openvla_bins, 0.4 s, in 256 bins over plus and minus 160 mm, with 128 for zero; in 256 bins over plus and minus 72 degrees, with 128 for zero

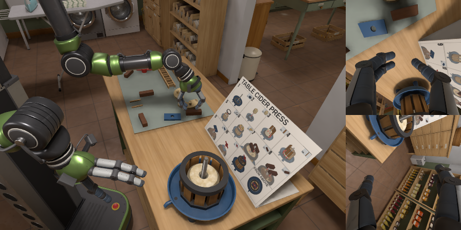R -121 172 523, 76 54 37, 64 -52 -57, 126, tips 0 -75 146, 12 74 147, -12 74 147. L 81 -38 988, 7 76 65, 97 9 -22, 34, tips 0 26 145, 12 -25 146, -12 -25 146. Base. Camera 773, 1 -74 -67

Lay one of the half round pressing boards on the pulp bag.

128 128 128 128 128 128 255 128 128 128 128 128 128 128 128 128 136 92 203 128 108 117 69 128 128 128 128 128 128 128 128 128 128 128 128
